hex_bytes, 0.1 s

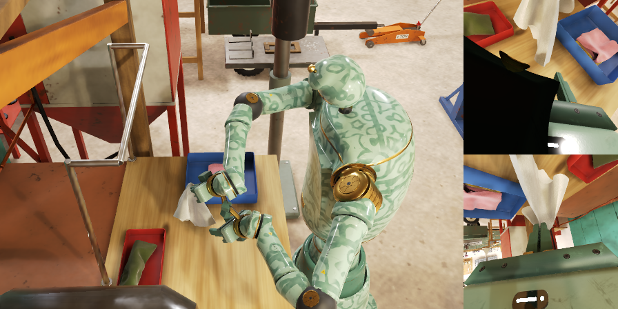R -113 1040 1008, -54 65 54, -70 1 -71, 2. L -37 1138 938, -54 65 54, 70 0 71, 55. Base. Camera 1235, 0 66 75, 100 0 0

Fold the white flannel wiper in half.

7CE8077DE7EA8017ECFFF8168027F481A8447F37F8800800800
